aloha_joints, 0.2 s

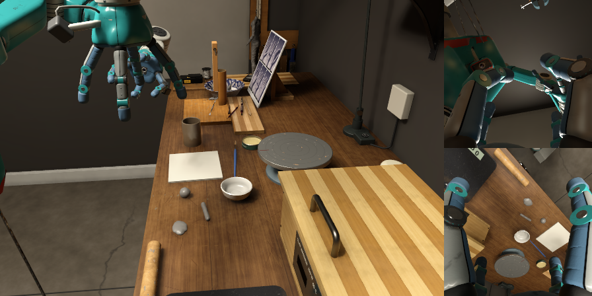R joints 121 15 -76 63 117 -97 -15, 412 79 1160, 0 0 -100, 0 100 0, 126, tips 0 -73 123, 72 0 123, 0 72 123, -72 0 123. L joints 86 96 -104 97 3 80 -1, 371 330 1087, -15 -96 -24, 93 -6 -36, 81, tips 0 41 123, 15 0 123, 0 -53 123, -77 0 121. Torso joints 440. Camera 512 -424 1339, 5 87 -49, 100 -7 -2
[1.496, 1.676, -1.809, 1.699, 0.054, 1.404, -0.017, 0.64, 0.000, 0.041, 0.123, 0.015, 0.000, 0.123, 0.000, -0.053, 0.123, -0.077, 0.000, 0.121, 2.105, 0.268, -1.318, 1.095, 2.038, -1.698, -0.266, 1.00, 0.000, -0.073, 0.123, 0.072, 0.000, 0.123, 0.000, 0.072, 0.123, -0.072, 0.000, 0.123, 0.440]

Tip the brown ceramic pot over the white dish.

[1.345, 1.684, -1.834, 1.649, 0.293, 1.332, 0.156, 0.64, 0.000, 0.042, 0.124, 0.016, 0.000, 0.123, 0.000, -0.053, 0.123, -0.077, 0.000, 0.121, 2.106, 0.267, -1.318, 1.093, 2.038, -1.699, -0.266, 1.00, 0.000, -0.073, 0.123, 0.072, 0.000, 0.123, 0.000, 0.072, 0.123, -0.072, 0.000, 0.123, 0.439]
